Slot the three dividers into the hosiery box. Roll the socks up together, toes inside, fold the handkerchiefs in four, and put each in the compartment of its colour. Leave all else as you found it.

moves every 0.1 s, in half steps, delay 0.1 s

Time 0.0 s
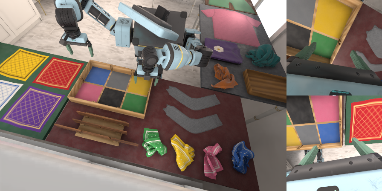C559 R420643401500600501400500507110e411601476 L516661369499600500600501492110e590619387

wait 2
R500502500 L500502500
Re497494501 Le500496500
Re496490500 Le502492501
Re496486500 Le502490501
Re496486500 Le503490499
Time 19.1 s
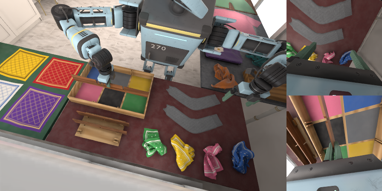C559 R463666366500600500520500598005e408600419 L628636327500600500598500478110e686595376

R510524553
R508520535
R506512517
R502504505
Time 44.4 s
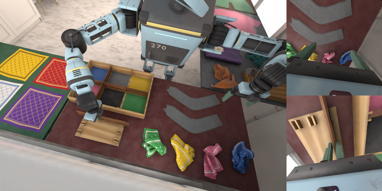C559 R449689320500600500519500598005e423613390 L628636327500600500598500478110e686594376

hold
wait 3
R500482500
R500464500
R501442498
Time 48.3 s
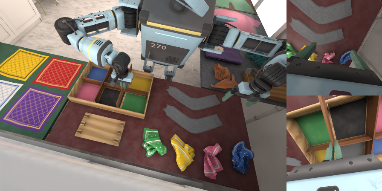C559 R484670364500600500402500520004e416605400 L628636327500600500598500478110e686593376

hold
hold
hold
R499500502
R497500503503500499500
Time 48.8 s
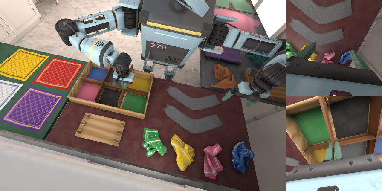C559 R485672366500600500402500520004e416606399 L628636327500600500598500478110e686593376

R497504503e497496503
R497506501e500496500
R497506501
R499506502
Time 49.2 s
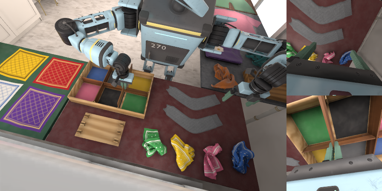C559 R484673366501600501402500520004e416606400 L628636327500600500598500478110e686594376

R499510502
R500510500
R500508500
R500508500
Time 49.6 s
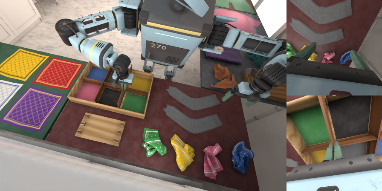C559 R484675366501600501402500520004e416607400 L628636327500600500598500478110e686593376

R500508500
R500508500
R500510500
R500510500
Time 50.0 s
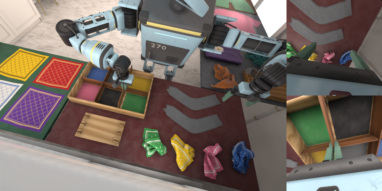C559 R485677366501600501402501520004e416608400 L628636327500600500598500478110e686593376

R500508500
R500508500
R498508499
R498508499
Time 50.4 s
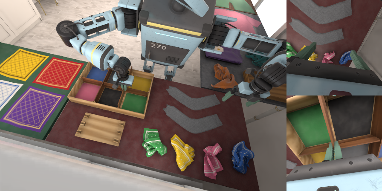C559 R485678366501600501402501520004e416609400 L628636327500600500598500478110e686593376

R499508502
R499510502
R499510502
R498508499
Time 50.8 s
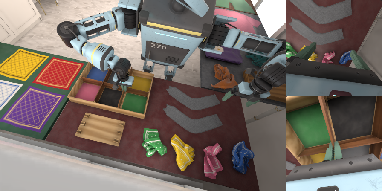C559 R485680366501600501402501520004e416610400 L628636327500600500598500478110e686593376

R498508499
R498510499
R500498500
hold
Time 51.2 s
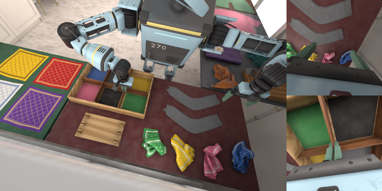C559 R485682366501600501402501520004e416611400 L628636327500600500598500478110e686593376

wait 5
R499500502
R499504502
R500506500
R498508499
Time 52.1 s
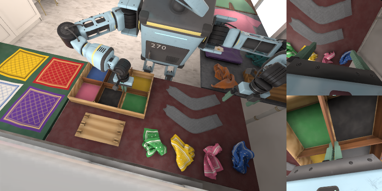C559 R485681367501600501402501520004e416611400 L628636327500600500598500478110e686593376

R500508500
R500508500
R500508500
R500510500
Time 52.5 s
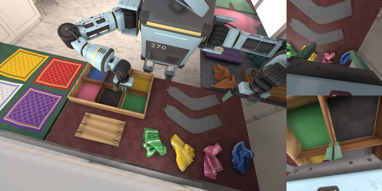C559 R485683366501600501402501520004e417612399 L628636327500600500598500478110e686593376

R500510500
R498508499
R498506499
R500508500
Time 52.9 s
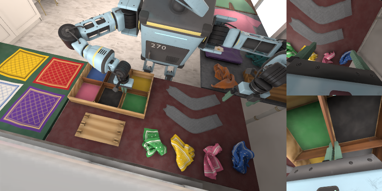C559 R485685366501600501402501520004e417613399 L628636327500600500598500478110e686593376

R499510502
R500508500
R498508499
R498508499
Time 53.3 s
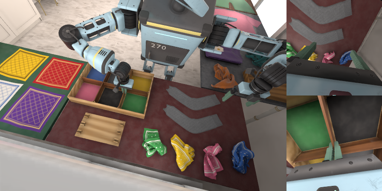C559 R485687366501600501402501520004e417614399 L628636327500600500598500478110e686593376

R499508502
R499508502
R498508499
R498508499
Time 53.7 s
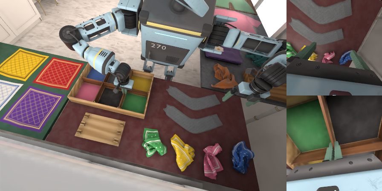C559 R485689366501600501402501520004e417615399 L628636327500600500598500478110e686593376

R498508499
R497510501
R500500500
hold
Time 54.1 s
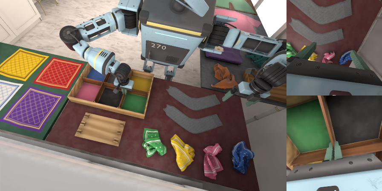C559 R485689366501600501402501520004e417615399 L628636327500600500598500478110e686593376

hold
hold
hold
hold
R497500501500500500524
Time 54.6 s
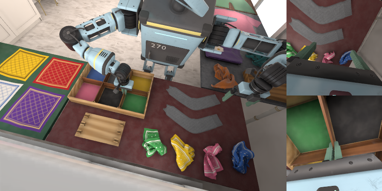C559 R485689366501600501402501520004e417615399 L628636327500600500598500478110e686593376

hold
R500500500502500501500
hold
hold
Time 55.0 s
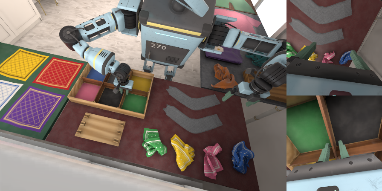C559 R484689366500600501402500520028e417615399 L628636327500600500598500478110e686593376

hold
hold
R500482500 L502510505500496500497
R502460501 L506524511500492500490
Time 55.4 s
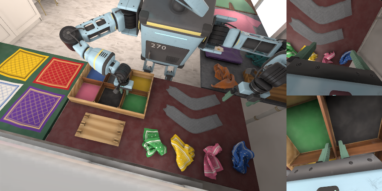C559 R485689366500600502402500520028e417615399 L628636327500600500598500478110e686593376

R512438502 L512538520500488500500
R527430502500502500505 L512546524500486500493
R553450501500506500500 L513550527500484500500
R576478503500510500507e545494434 L514552525500484500493
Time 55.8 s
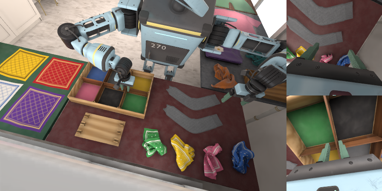C559 R487677367500600501402500521031e417610398 L630643330500600500599500487093e688597380

R590494505500512500500e560502422 L514552525500484500500
R590498505500512500504e565510426 L514550525500484500493
R592500505500512500500e572514429 L515552527500484500500
R590500505500512500504e576514435 L513552527500484500493
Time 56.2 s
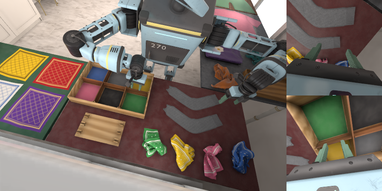C559 R505674367500600501404500529042e430610382 L633654336500600500600500499079e691602386

R590500505499512497500e582512442 L513550527498484499500
R590502505501510498504 L513550527498484499493
R588500504500510500500 L513550527500484500500
R590500507500512500505 L514552525500484500493
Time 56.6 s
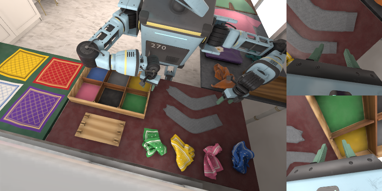C559 R525674368500600501407500537050e447613369 L636666342500600500599500512065e693606393

R590502507498512499500 L516550525500484500500
R589506508498512499500 L515548529500484500497
R583518513500512500500 L511548532500488500500
R578532519501514498500e580524488 L512546535500492500500
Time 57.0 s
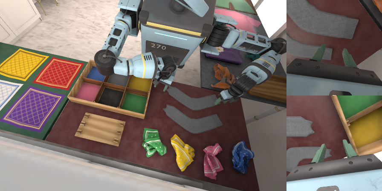C559 R544675370499600500411500545055e468617361 L639677347500600500597500524055e694608399

R572544525501514498500 L511542538
R568550528500514500500 L509538542
R566550528500514500500 L511538545e506492530
R565548527500514500500 L511536543e503488527
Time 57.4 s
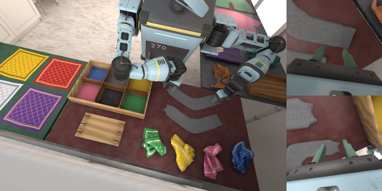C559 R560684375499600500416499555055e485624360 L641686356500600500596500528055e695609407

R553540523498512499500 L508528535
R536528518499508497500 L506520524
R518514509501504498500 L504510512
L500504504
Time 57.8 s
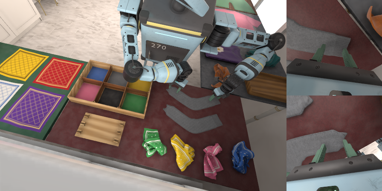C559 R572693380500600500422500562055e498630362 L643693364500600500596500528055e695607412

hold
hold
R500502500
R501506498 L500504500
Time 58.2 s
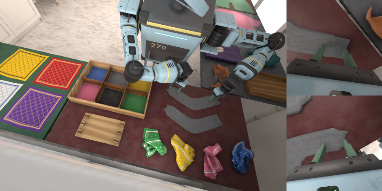C559 R573693380500600500422500562055e498630362 L643693364500600500596500528055e695607412

R501510498 L500508500
R503514499 L498514499
R503516497 L498516499
R503518497 L498516499
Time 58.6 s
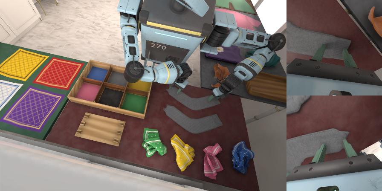C559 R573696380500600500422500562055e498631363 L643695364500600500596500528055e695607410

R503518497 L498516499
R503514499 L500514500
R503512499 L500514500
R503510497 L500510500
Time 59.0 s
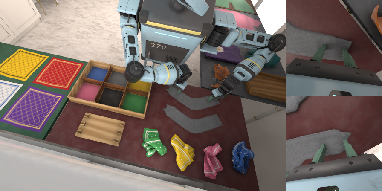C559 R573698380500600500422500562055e499633363 L642697364499600499596501528054e695607408

R503508497 L500508500
R503506499 L500506500
R501504498 L500504500
hold
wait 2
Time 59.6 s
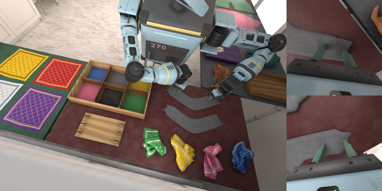C559 R574698380500600500422500562055e499633363 L642697364499600500596501528055e695607409

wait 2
R503504497500500500494 L500504500501500498493
L498504499
R503504497500500500493 L496504499500500500490
R503504497 L496504499500500500496
